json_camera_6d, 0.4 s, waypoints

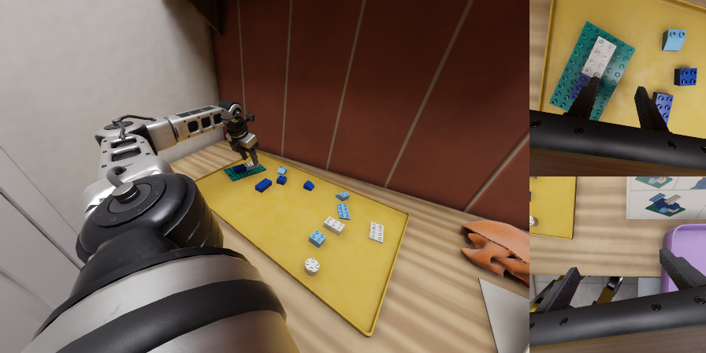R 297 162 66, 13 60 79, 93 21 -32, 110. L -58 -68 714, 23 63 74, 75 37 -55, 50. Base. Head 62 34. Camera 418, 0 -83 -55
{"right": {"position": [0.297, 0.162, 0.066], "rotation": [0.353, -0.772, 0.529, 0.926, 0.207, -0.315], "gripper": 0.110}, "left": {"position": [-0.058, -0.068, 0.714], "rotation": [0.624, -0.680, 0.385, 0.745, 0.370, -0.555], "gripper": 0.050}, "base": [0.000, 0.000, 0.000], "head": [1.085, 0.589]}

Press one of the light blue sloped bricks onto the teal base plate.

{"right": {"position": [0.297, 0.162, 0.066], "rotation": [0.353, -0.772, 0.529, 0.926, 0.207, -0.315], "gripper": 0.110}, "left": {"position": [0.072, -0.050, 0.660], "rotation": [0.220, -0.804, 0.552, 0.971, 0.128, -0.200], "gripper": 0.050}, "base": [0.000, 0.000, 0.000], "head": [1.084, 0.589]}
